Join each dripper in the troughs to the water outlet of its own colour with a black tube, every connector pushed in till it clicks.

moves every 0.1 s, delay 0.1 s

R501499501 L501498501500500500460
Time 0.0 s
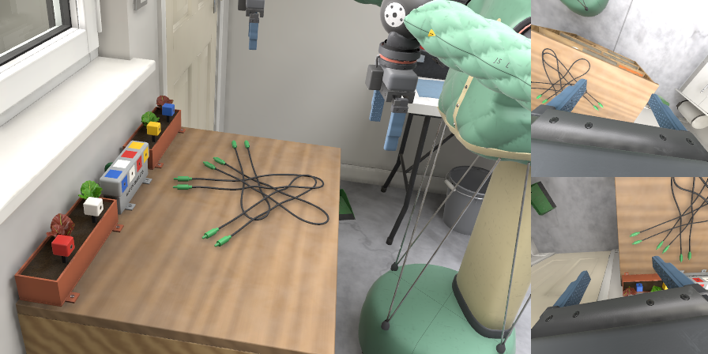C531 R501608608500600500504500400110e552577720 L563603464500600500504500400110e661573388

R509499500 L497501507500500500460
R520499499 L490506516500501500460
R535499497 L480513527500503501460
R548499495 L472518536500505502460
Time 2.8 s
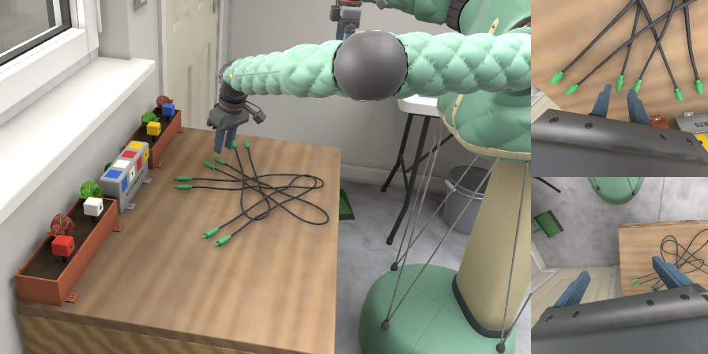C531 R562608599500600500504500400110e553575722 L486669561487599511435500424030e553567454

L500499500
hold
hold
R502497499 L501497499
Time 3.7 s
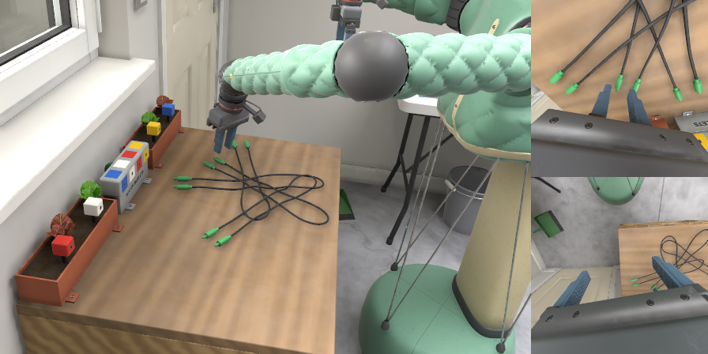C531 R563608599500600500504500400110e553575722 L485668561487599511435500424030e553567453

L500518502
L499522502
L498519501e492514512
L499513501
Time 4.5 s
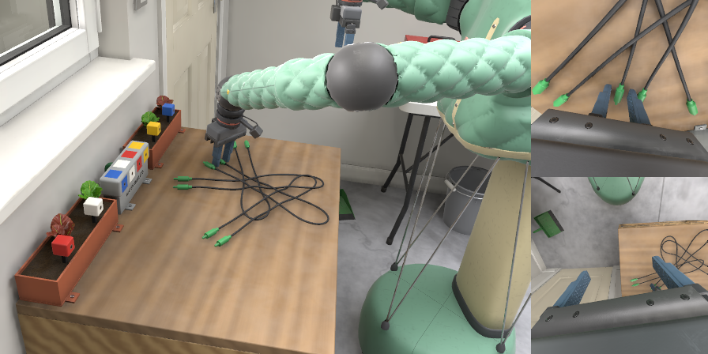C531 R563608599500600500504500400110e553575722 L484680562488599511435500424028e551573457

hold
hold
L501496499
L500486498
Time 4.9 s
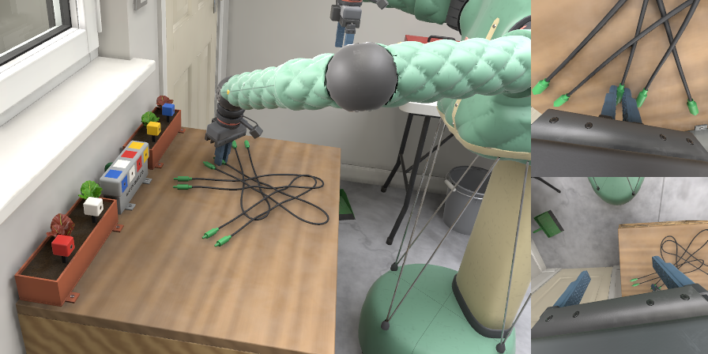C531 R563608599500600500504500400110e553575722 L484680562487599511435500424012e551573457

L499473494
L494462482500496501500e507485490
L490460469500491500500e512484483
L484467456500488500500e514489480
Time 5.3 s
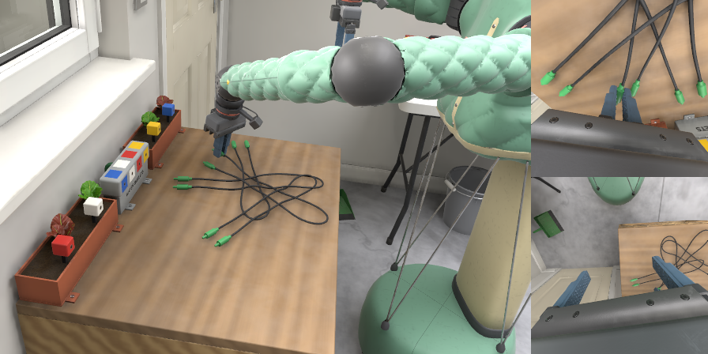C531 R563608599500600500504500400110e553574722 L483670559487598511437500423012e553568453

L480479447500486500500e515498478
L478488442500485500500e514501480
L478493442500485500500e513504482
L478494443499486500500e511506485
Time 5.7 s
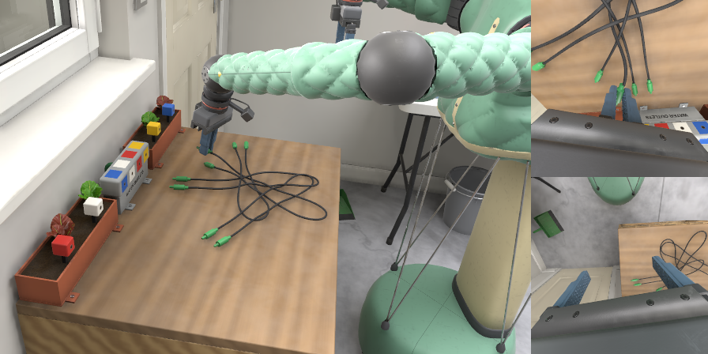C531 R563608599500600500504500400110e553575722 L476660541485598509451500413012e561564442

L478494443499486500500e510505487
L478495443500486500500e508504490
L476497445500486501500e503506495
L473502455499488501500
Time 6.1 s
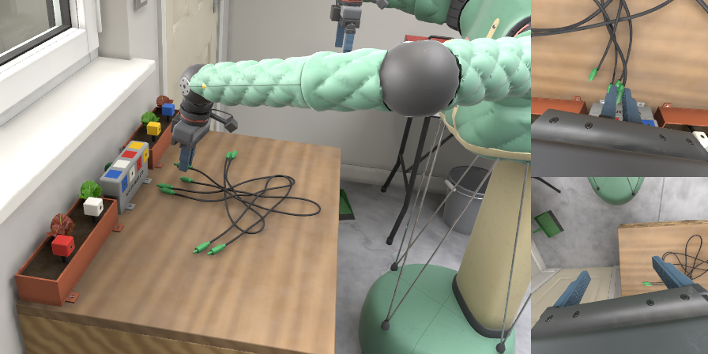C531 R563608599500600500504500400110e553575722 L465659513484599505473501404012e568564434

L472507468499491500500
L474508486
L477507498
L483503504
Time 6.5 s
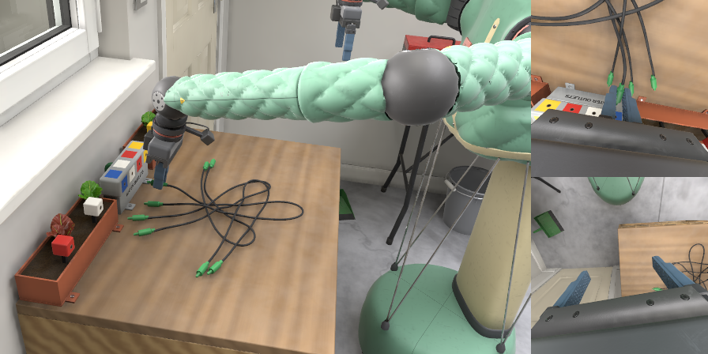C531 R563608599500600500504500400110e553575722 L453661498484599503486500401012e566567435

L488500504
L494499502e490504513
hold
hold
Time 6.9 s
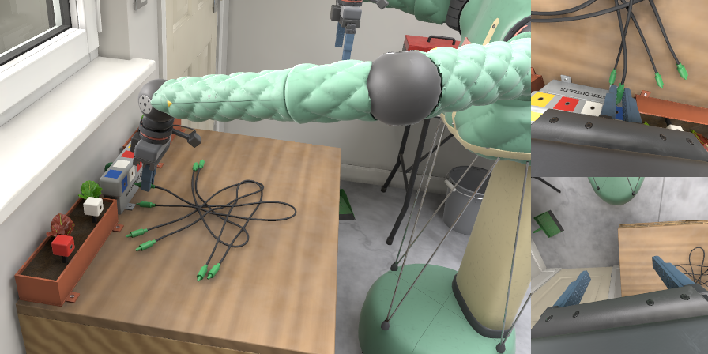C531 R563608599500600500504500400110e553574722 L447663499483599502486500401012e563569439

hold
hold
L501498501
hold
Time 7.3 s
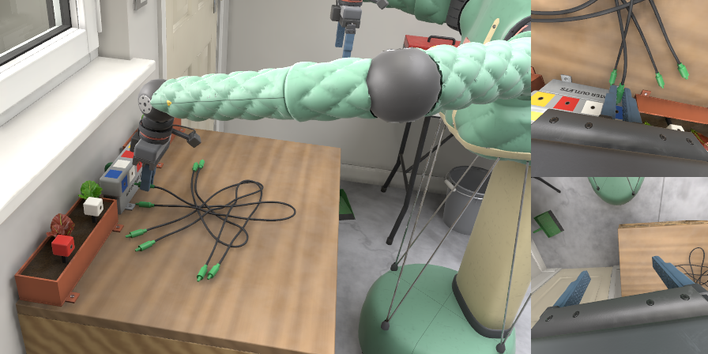C531 R563608599500600500504500400110e553575722 L446663499483599502486500401012e562569439

L502497502
hold
hold
hold
L500499498500499500500
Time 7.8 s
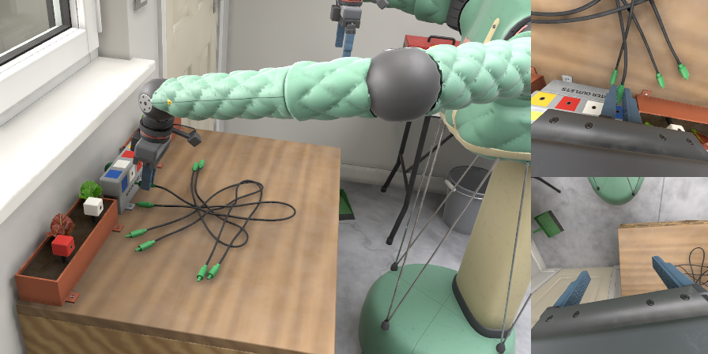C531 R563608599500600500504500400110e553575722 L447663500483599502486500401012e562568439

L498499495
L492499497
L488498500
L489498502
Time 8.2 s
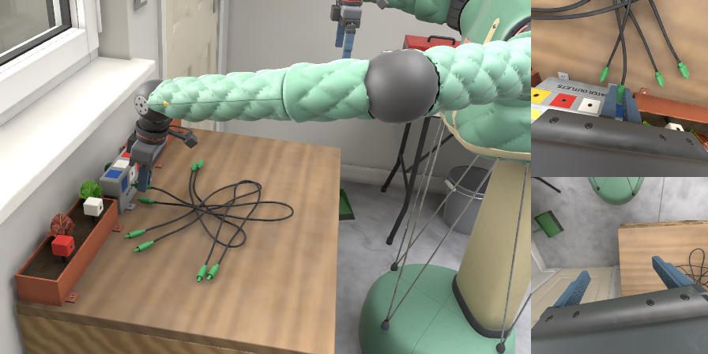C531 R563608599500600500504500400110e553575722 L445663498483599502487500401012e562569440

L492498502
L493497502
L492497502
L489498502
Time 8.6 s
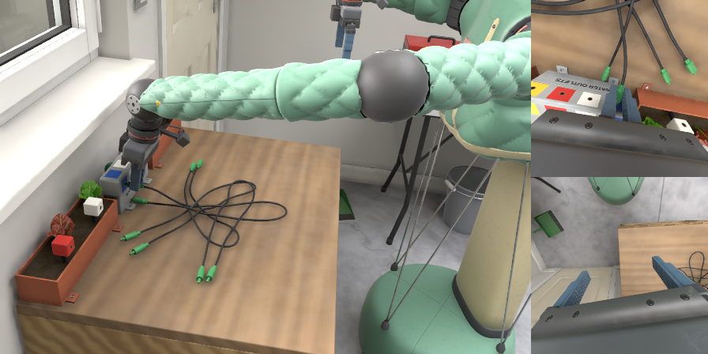C531 R563608599500600500504500400110e553575722 L440663499484599502486500401012e559571443

L487498502
L488498502
L491499501
L498498500
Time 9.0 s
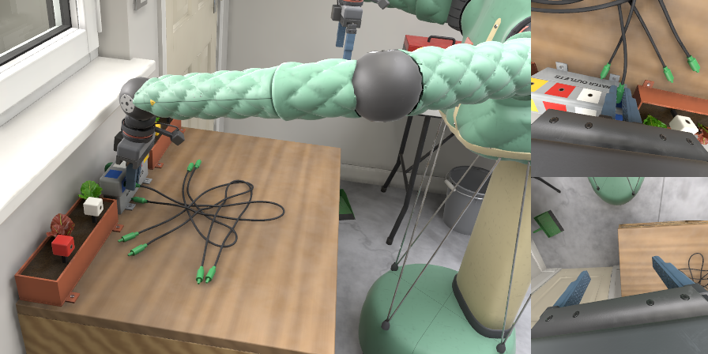C531 R563607599500600500504500400110e553575721 L438663499486599502486500401012e557572446

L503498499e499500501
L504498500
hold
hold
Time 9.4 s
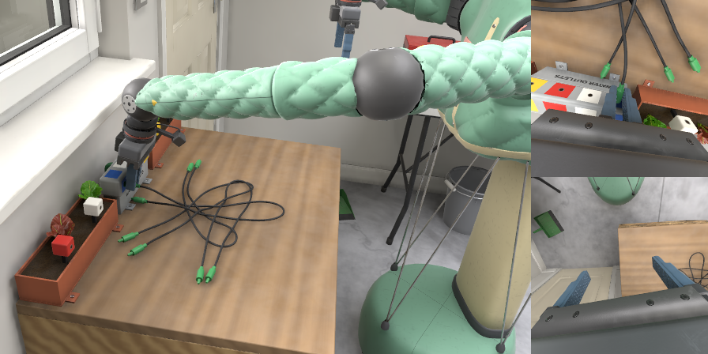C531 R562608599500600500504500400110e553575722 L438663499483599502487500401012e558571445

L503498501
L503498501500500500511
hold
L502498501
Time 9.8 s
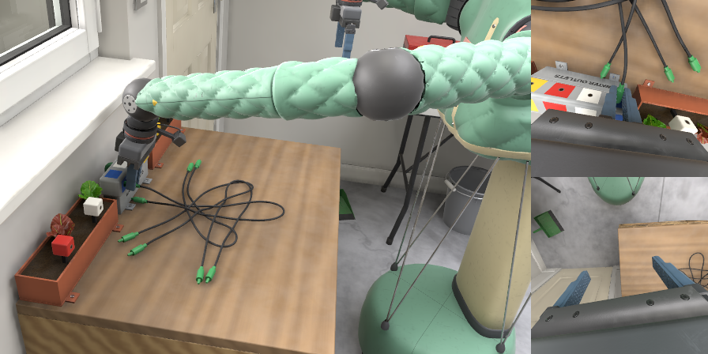C531 R562608599500600500504500400110e553574722 L438663499483598502487500401012e558570445

hold
L502495500
L504486501500501500500
L508476503499502501500
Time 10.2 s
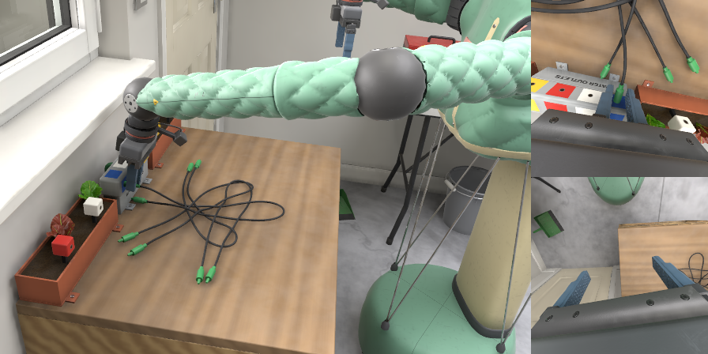C531 R563608599500600500504500400110e553574722 L439663499483599502487500401023e559570444

L515476511497507503500
L521486519495513504500e501491500
L516506520493517506500e497501504
L507523516494516506500e492511509
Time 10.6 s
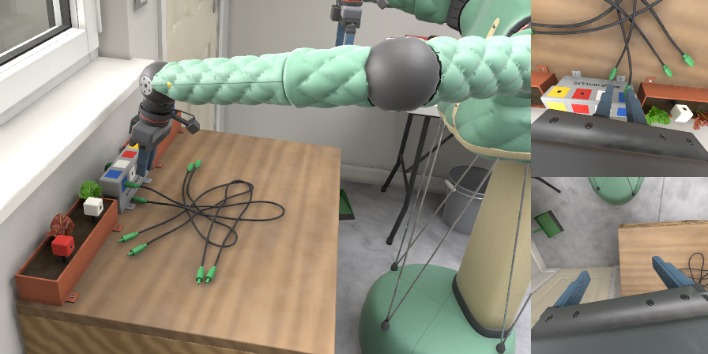C531 R563608599500600500504500400110e553574722 L444655503479598500476495403023e562565441

L499532508496510504500
L494529503499505502500
L496516500
L500504500500500500500
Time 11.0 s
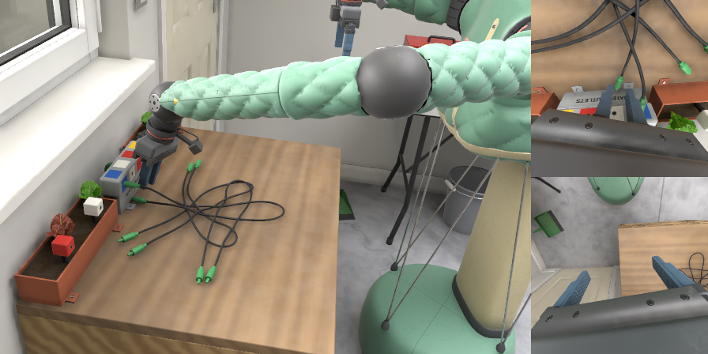C531 R562608599500600500504500400110e553575722 L444668507473596499461488409023e560569443

hold
hold
hold
hold
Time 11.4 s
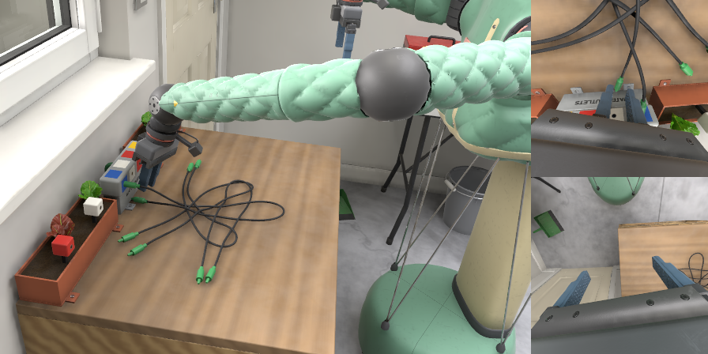C531 R563608599500600500504500400110e553575722 L444668507473596498462488408023e560570443

hold
L501499500
hold
hold
hold
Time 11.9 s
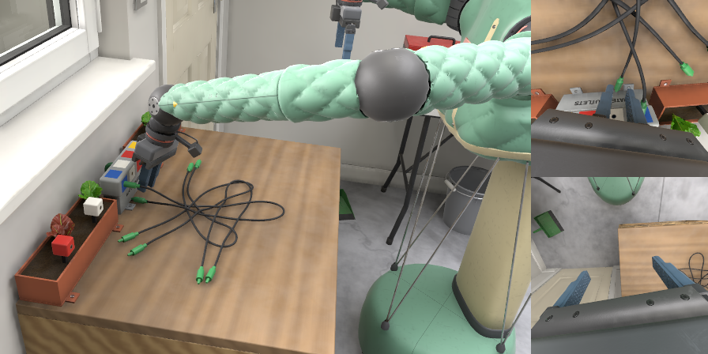C531 R563608599500600500504500400110e553575722 L444669507473596498462488408023e560570443

L498506500500501500500
L495515500
L495520500e489518514
L496518500e490514514
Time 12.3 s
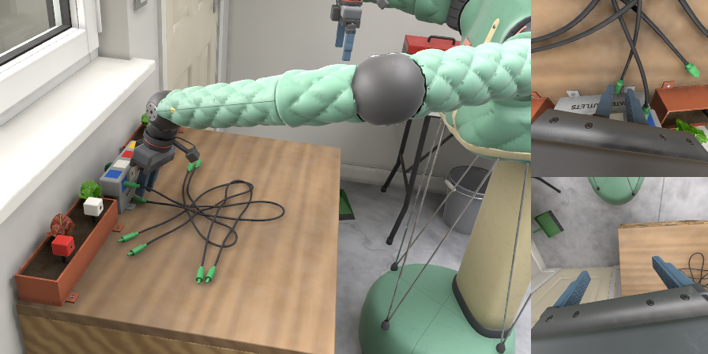C531 R563608599500600500504500400110e553575722 L443673507473596499461488409023e558573444

L497512500
L499507501500501501477
hold
hold
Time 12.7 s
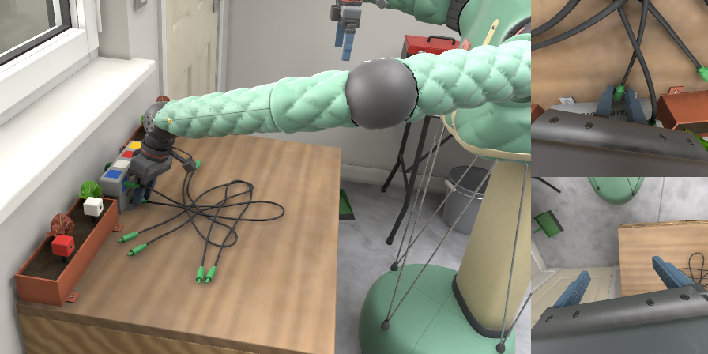C531 R562608599500600500504500400110e553575722 L441678507473596499460488409016e557575446

hold
L502498501
L510490504
L521480508
L531470519501498500500
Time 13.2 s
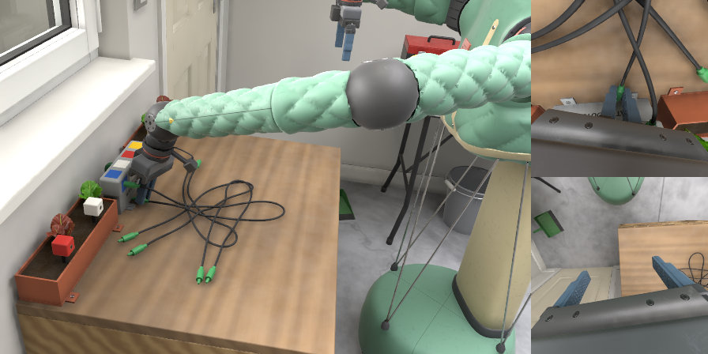C531 R562608599500600500504500400110e553575722 L443677507473596499460488409012e558575445

L536465530502497501500e504482496
L534467544503496501500e498481505
L527475553503495501500e489490516
L519483562503494501500e482495526
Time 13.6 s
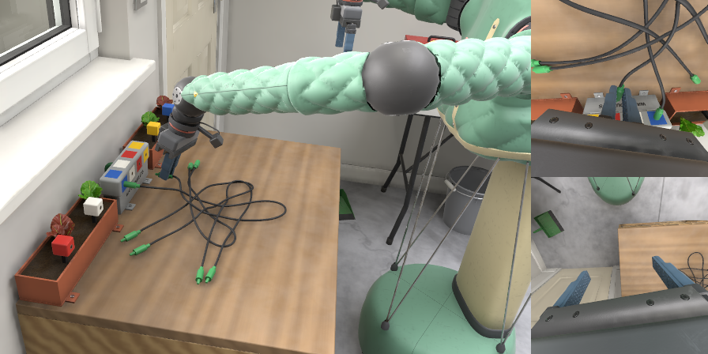C531 R563607599500600500504500400110e553574722 L456664519471596500464489407012e562565441

L513488564503494502500e478499532
L512489565504494502500e477501535
L512489565504494502500e478501536
L512488565504495502500e477501540
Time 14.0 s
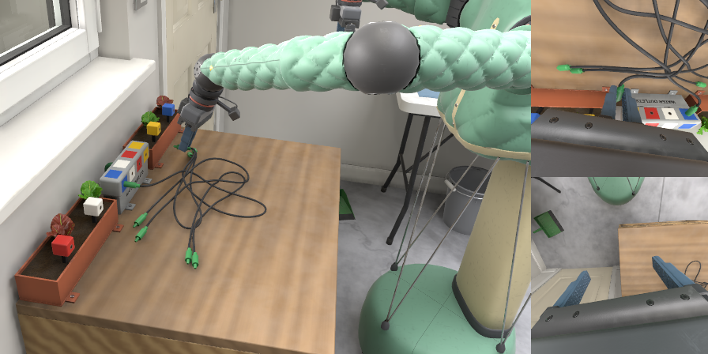C531 R562608599500600500504500400110e553575722 L462659546468595502473493404012e555562452

L512489565504495502500e478503541
L511491566504494503500e478503545
L508493563503494503500e479504547
L501496558503495503500e480508547
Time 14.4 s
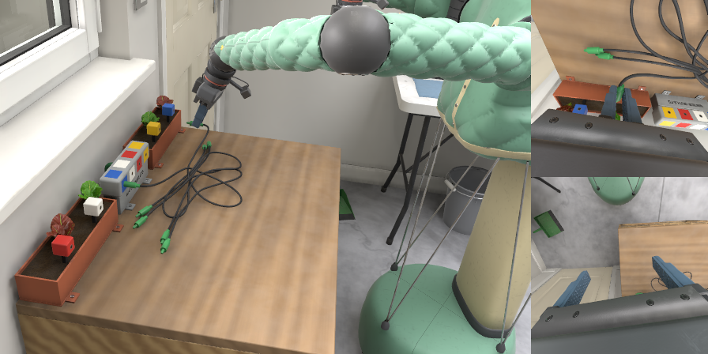C531 R563608599500600500504500400110e553575722 L467655573465594504481497402012e546560468

L494502548503497502500e483514542
L486506528e487516533
L480507510
L481505501
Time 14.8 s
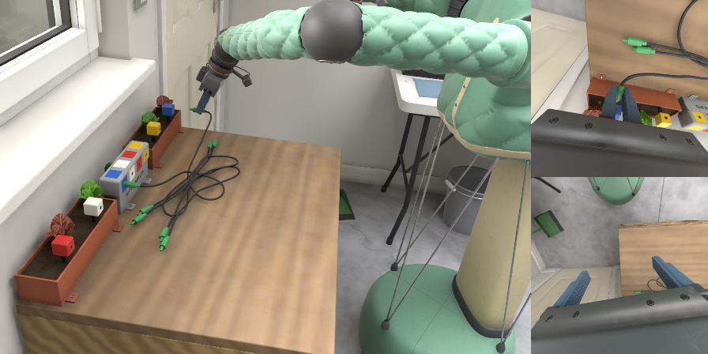C531 R563608600500600500504500400110e553575721 L466656593462593505486500401012e540562484

L487501500
L494499500
hold
L501498499500499500500
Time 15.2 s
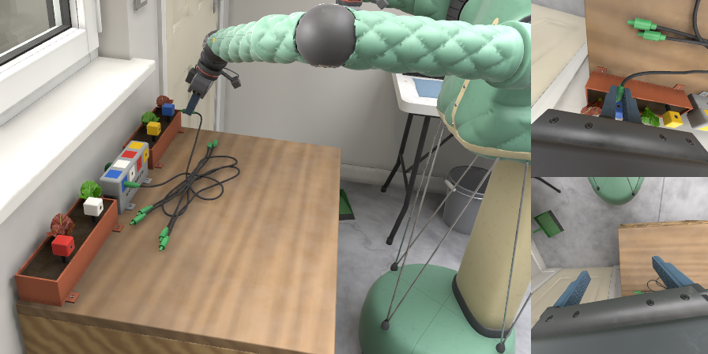C531 R563608599500600500504500400110e553574721 L458658595462592506486500401012e539565487

L501498499
hold
hold
hold
L502498499
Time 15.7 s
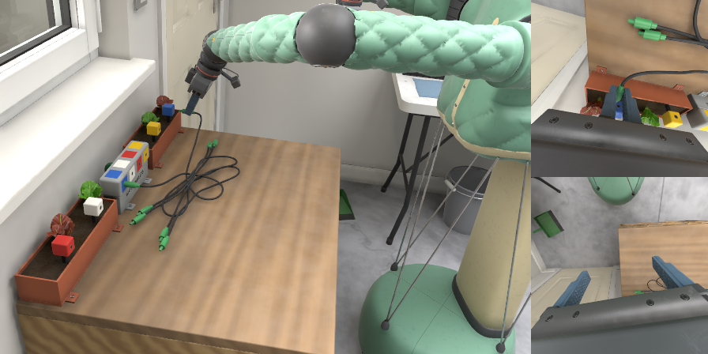C531 R563608599500600500504500400110e553574721 L458658595462592505487500401012e539565487

L502498498
hold
hold
hold
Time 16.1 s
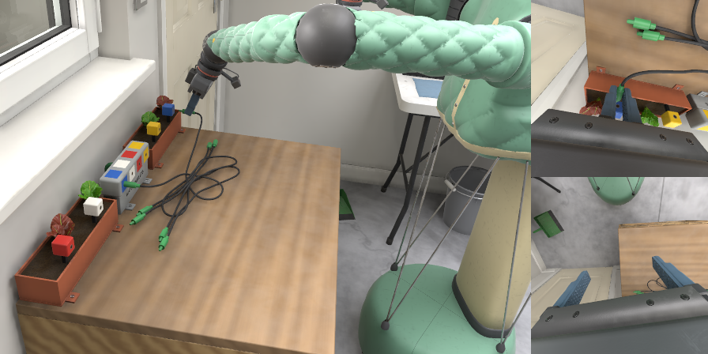C531 R563608599500600500504500400110e553574721 L458658594462592505487500401012e539565487

hold
hold
L500498497
L499497495
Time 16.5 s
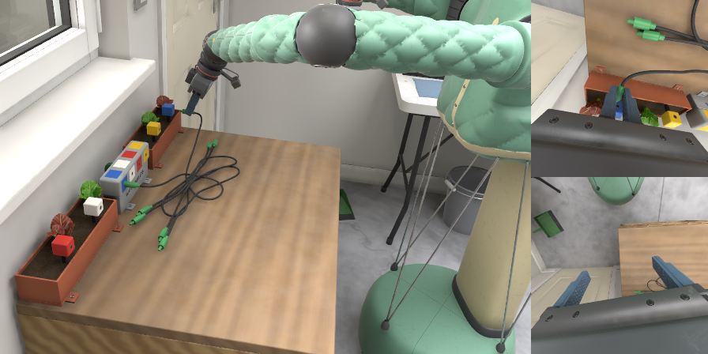C531 R563608600500600500504500400110e553574721 L458658594462592505487500401012e539565487

L495498495
L492498498
L493498500
L494498500e497504510
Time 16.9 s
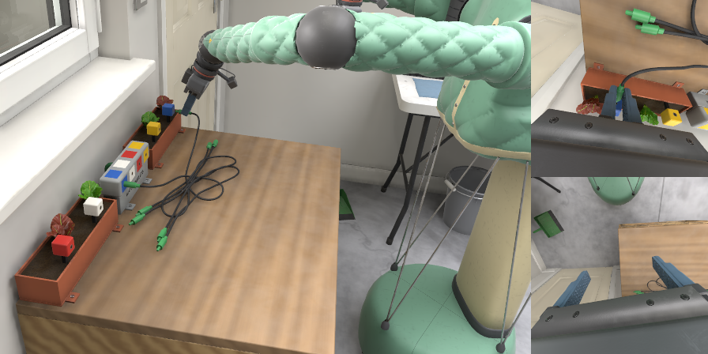C531 R563608599500600500504500400110e553574721 L456658593462593505487500401012e539566487

L494498500e497505510
L492498501
L489498501
L487498501
